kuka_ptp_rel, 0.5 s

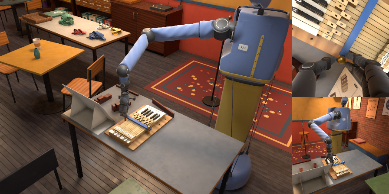R joints 54 75 -71 82 -72 -7 83, 633 -754 96, 0 0 -100, 98 20 0, 27, tips 0 -25 177, 15 24 178, -15 24 178. Torso joints 862. Base. Camera 1999 87 1293, -75 -37 -55, -45 89 2

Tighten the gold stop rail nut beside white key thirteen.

PTP_REL {A1 4.09, A2 0.02, A3 -5.23, A4 -0.37, A5 0.87, A6 1.39, A7 -50.81}
GRIP(26.6)
SET_torso({t1 -0.8})
